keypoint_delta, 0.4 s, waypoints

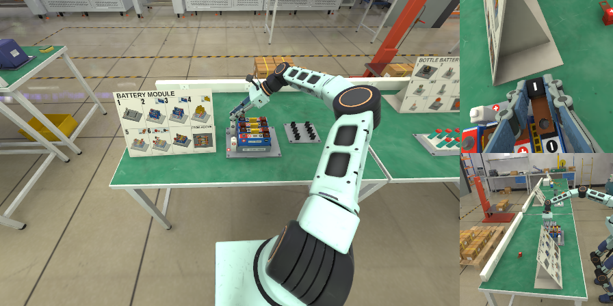R 20 549 674, -70 71 0, -1 -1 100, 23. Base. Camera 1489, 0 78 62, 100 0 0

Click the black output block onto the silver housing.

R501510500500499509500500489 B500500500
